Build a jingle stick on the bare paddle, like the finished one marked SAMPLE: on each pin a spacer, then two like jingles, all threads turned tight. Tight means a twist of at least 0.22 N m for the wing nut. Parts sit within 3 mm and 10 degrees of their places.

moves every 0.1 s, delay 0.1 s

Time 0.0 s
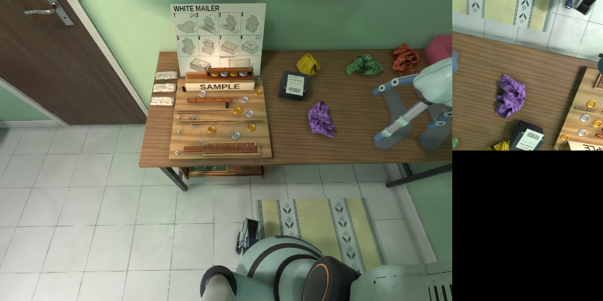C566 R605592320500600501404500528142t500418647i571541647m429541647e563503248

hold
B501502500
B505506500
B509512500
B514519500
B518525500
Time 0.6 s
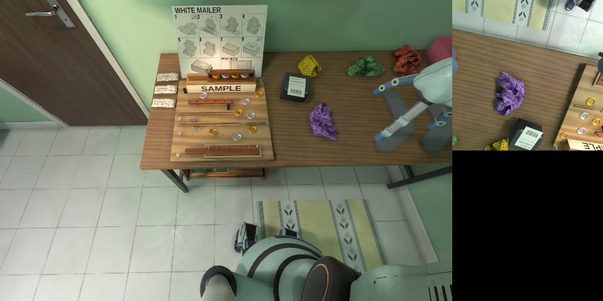C565 R605592320500600501404500528142t500418647i571541647m429541647e562503249

B521528500
B524531500
B525533500
B526535500
B525535499
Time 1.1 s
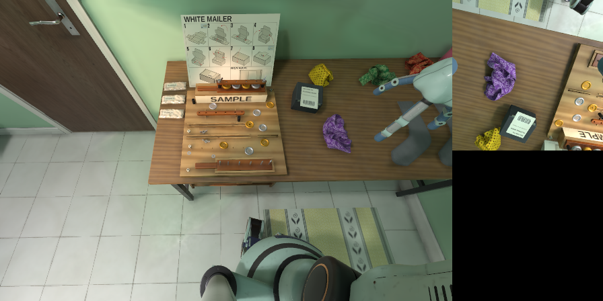C566 R605592320500600501404500528142t500418647i571541647m429541647e563503248

B524533499
B522530500
B520526500
B516522500
B512516500
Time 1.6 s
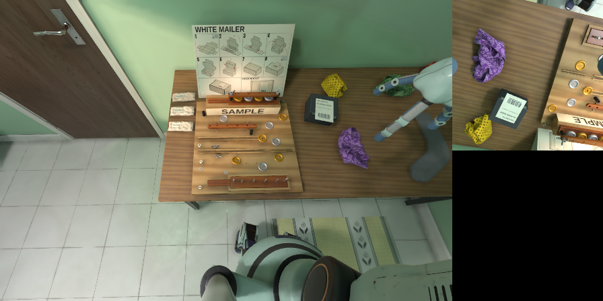C566 R606592320500600501404500528142t500418647i571541647m429541647e564503247

B507510500
hold
hold
hold
hold
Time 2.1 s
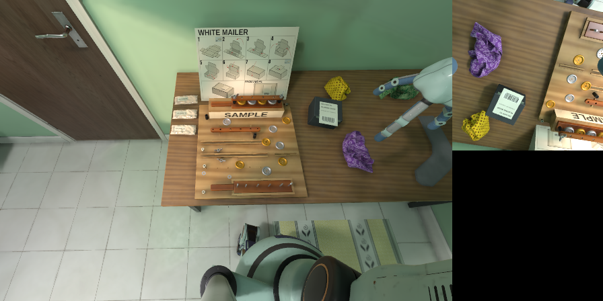C566 R605592320500600501404500528142t500418647i571541647m429541647e563503248

hold
hold
hold
hold
R500505500e500505500
R500513499e500513500
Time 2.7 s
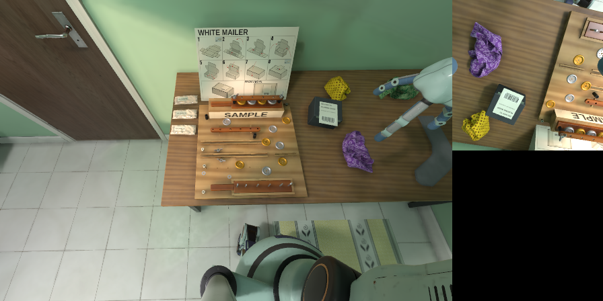C566 R605592320500600501404500528142t500418647i571541647m429541647e563503248

R499519498e499521500
R499522498500500500500e499524500
R500525500e500525501
R501523502e500523501
R501520501e500521500
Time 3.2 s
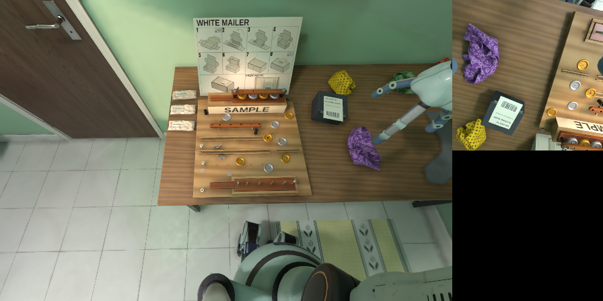C566 R605593319500600500404500528142t500418647i571541647m429541647e563502248

R500518500e499520499
R500518500e499520499
R500518501e499520500
R500519501e500520500
R500519500e499519500
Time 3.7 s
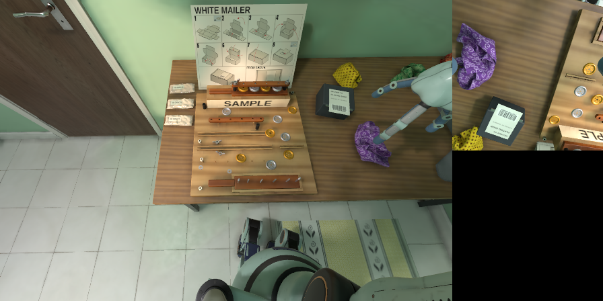C566 R605593318500600500404500528142t500418647i571541647m429541647e562504247

R500519500e499519500
R500513500e499518498
R500507500e498512498
hold
hold
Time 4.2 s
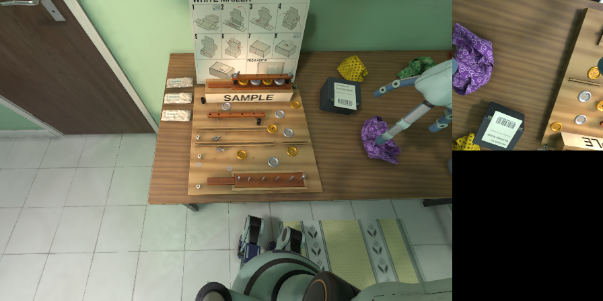C566 R605591318500600500404500528142t500418647i571541647m429541647e562504246

R501501501500500500500
hold
hold
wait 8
R494502502500501500500t500502500i498499500m502499500
R486504505t500512500i490494500m510494500
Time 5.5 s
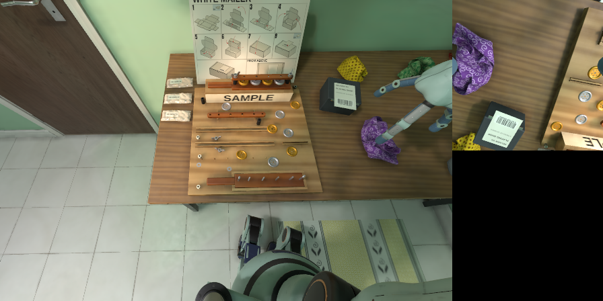C566 R605591318500600500404500528142t500418647i571541647m429541647e562504246

R477507508500502500500i490494500m510494500
R470510509500504500500t500510499i491495499m509495499
R462515511500504500500t500506499i491495499m509495499
R457518511500505500500t500505500i490495500m510495500
R454519510500505500500t500505500i489494500m511494500
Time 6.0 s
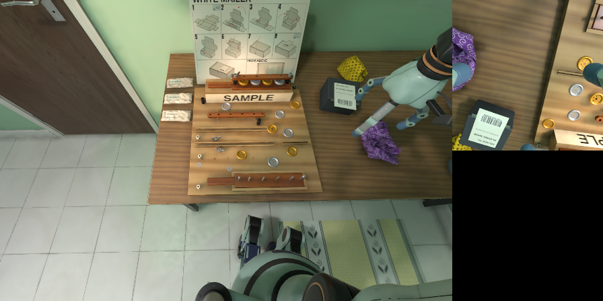C566 R589597323501600500406501534113t500434646i555532646m445532646e559504247

R453520509500505501500t500507500i489494500m511494500
R454521506501505501500t500508500i490494500m510494500
R454522502501505501500t500509500i490494499m510494499
R459519498500505501500t500509500i496497500m504497500
R466516495500504501500t500509500i496498499m504498499
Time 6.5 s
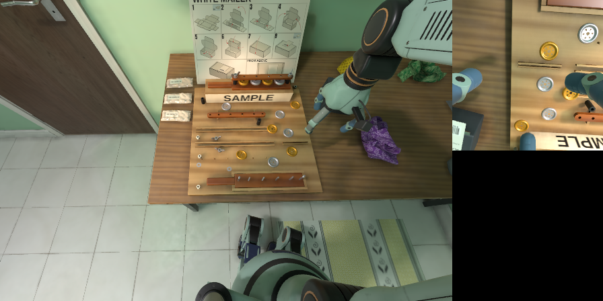C566 R563608325501600500410501544082t500445646i540523646m460523646e557504249

R475513494500503501500t500508500
R484508495t500502500i494497499m506497499
R493504498t500510499i484491496m516491496
Rt500503500i496498500m504498500
R500500500t500511499i492495498m508495498
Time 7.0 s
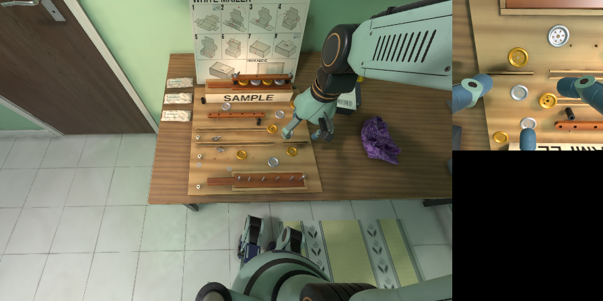C566 R553613323500600500412500547063t500455646i532519645m468519645e556504250

Rt500499500i509505502m491505502
R501500501t500501496i503501494m497501494
R506499505500499500500t500504492i498498488m502498488
R513500512500496500500t500509488i494496489m506496489
R521507523501492501500t500510491i492496494m508496494
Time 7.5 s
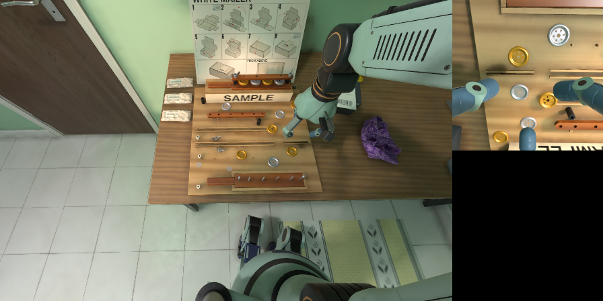C566 R555613325500600500411500545051t500464640i528516636m472516636e556505252

R527514533501490502500t500507495i492495499m508495499
R526516540500489501500i491495500m509495500
R524517546501488501500t500503499i495497500m505497500
R519516548501488501500t500506500i496498500m504498500
R515515549501487501500t500506500
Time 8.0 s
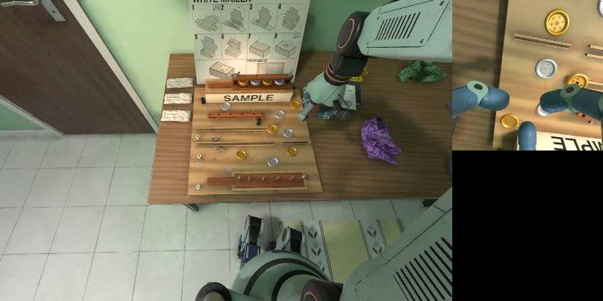C566 R568620345497600500404497527029t500474633i518510633m482510633e561517273

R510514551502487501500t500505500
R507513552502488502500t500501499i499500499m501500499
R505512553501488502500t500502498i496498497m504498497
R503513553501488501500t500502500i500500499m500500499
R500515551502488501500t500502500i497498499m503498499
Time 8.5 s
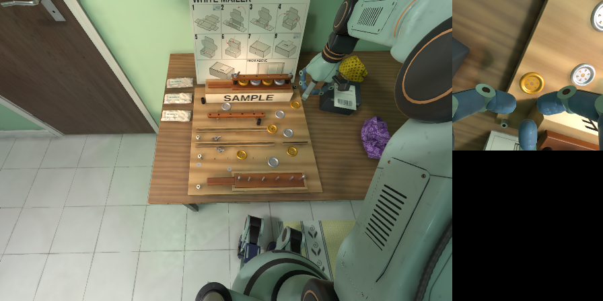C566 R573628374494600499400494503020t500480631i515509631m485509631e565539295

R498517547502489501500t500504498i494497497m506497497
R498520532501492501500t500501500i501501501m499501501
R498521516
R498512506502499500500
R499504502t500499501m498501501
